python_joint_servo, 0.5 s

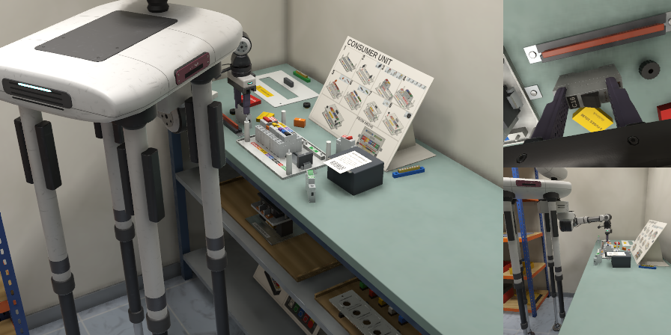R joints -68 90 83 119 87 96 159, 658 60 63, 0 0 -100, 52 86 0, 44. Torso joints 613. Base. Camera -1208 -1036 1077, 75 43 -50, 48 -87 -3
arm.servo_j([-1.182, 1.571, 1.454, 2.085, 1.516, 1.673, 2.778])
arm.gripper.move(0.044)
torso.move(0.613)
base.move(0.000, 0.000, 0.000)

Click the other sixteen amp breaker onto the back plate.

arm.servo_j([-1.175, 1.618, 1.377, 2.080, 1.435, 1.708, 2.720])
arm.gripper.move(0.035)
